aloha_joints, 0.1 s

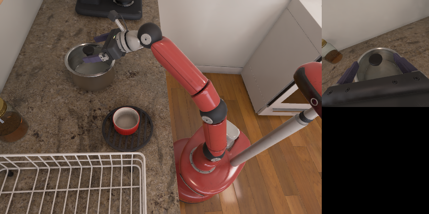R joints 47 16 -38 50 32 59 159, 310 -565 1057, 47 -74 -48, -85 -53 0, 100. Torso joints 186. Camera 606 -81 1556, -49 -26 -83, -65 75 15
[0.812, 0.287, -0.656, 0.867, 0.558, 1.025, 2.776, 0.91, 0.186]

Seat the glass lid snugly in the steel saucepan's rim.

[0.777, 0.215, -0.672, 0.878, 0.508, 1.075, 2.795, 0.91, 0.186]
